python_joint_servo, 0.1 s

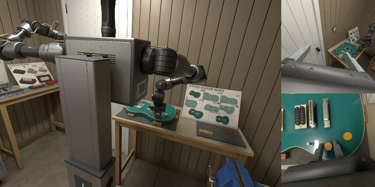R joints 77 26 -119 124 -63 -57 -7, 438 -173 928, 48 8 -87, 16 -99 0, 32. L joints 95 115 -56 112 -49 47 -106, 346 530 1434, 75 -59 -29, -66 -71 -25, 110. Torso joints 879. Base. Camera -500 -392 1422, 88 35 -33, 39 -92 6
right.servo_j([1.351, 0.453, -2.073, 2.168, -1.105, -0.999, -0.114])
right.gripper.move(0.032)
left.servo_j([1.663, 2.012, -0.984, 1.963, -0.861, 0.815, -1.848])
left.gripper.move(0.110)
torso.move(0.879)
base.move(0.000, 0.000, 0.000)

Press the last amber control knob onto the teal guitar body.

right.servo_j([1.353, 0.454, -2.071, 2.170, -1.107, -0.995, -0.111])
right.gripper.move(0.037)
left.servo_j([1.664, 2.014, -0.983, 1.964, -0.862, 0.817, -1.848])
